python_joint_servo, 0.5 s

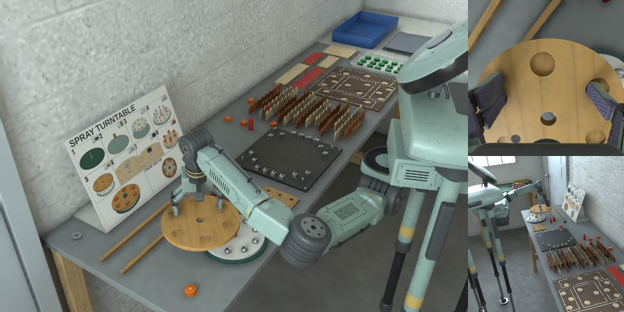R joints -64 99 72 98 -105 -98 33, 727 90 91, 7 -14 -99, -94 -34 -2, 110. Torso joints 604. Base. Camera 394 1103 992, 18 -81 -56, -98 -21 -1
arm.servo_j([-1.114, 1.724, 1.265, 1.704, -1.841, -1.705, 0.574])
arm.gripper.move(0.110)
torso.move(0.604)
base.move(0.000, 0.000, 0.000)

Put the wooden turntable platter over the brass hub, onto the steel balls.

arm.servo_j([-1.256, 1.725, 1.228, 2.012, -1.880, -1.650, 0.182])
arm.gripper.move(0.100)
